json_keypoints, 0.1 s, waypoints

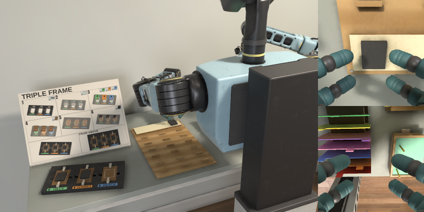R 399 -215 240, 0 1 -100, 0 -100 -1, 45, tips 19 -30 115, 19 30 115, -19 30 115, -19 -30 115. L 576 57 31, 1 0 -100, 0 100 0, 37, tips 19 27 111, 19 -27 111, -19 -27 111, -19 27 111. Base. Camera -674 511 726, 87 -27 -42, -32 -95 -5
{"right": {"points": [398.6, -215.7, 360.0, 398.9, -182.7, 240.2, 398.9, -247.2, 239.8], "thumb": [18.6, -30.5, 114.6], "index": [18.6, 30.2, 114.6], "middle": [-18.6, 30.2, 114.8], "ring": [-18.6, -30.4, 114.5]}, "left": {"points": [575.0, 56.8, 151.1, 575.8, 85.8, 31.2, 575.9, 28.4, 31.0], "thumb": [18.6, 26.9, 111.3], "index": [18.6, -26.6, 110.9], "middle": [-18.6, -26.6, 111.1], "ring": [-18.6, 26.7, 111.1]}, "base": [0.0, 0.0, 0.000]}

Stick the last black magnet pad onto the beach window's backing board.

{"right": {"points": [398.7, -214.8, 360.1, 399.0, -182.0, 240.3, 399.0, -246.5, 239.9], "thumb": [18.6, -29.7, 113.7], "index": [18.6, 29.5, 114.8], "middle": [-18.6, 30.5, 115.2], "ring": [-18.6, -30.6, 115.1]}, "left": {"points": [575.4, 57.7, 150.8, 576.2, 86.3, 30.9, 576.3, 29.7, 30.8], "thumb": [18.6, 26.2, 111.1], "index": [18.6, -26.6, 110.8], "middle": [-18.6, -26.4, 111.1], "ring": [-18.6, 27.1, 111.1]}, "base": [-0.4, 0.5, 0.000]}
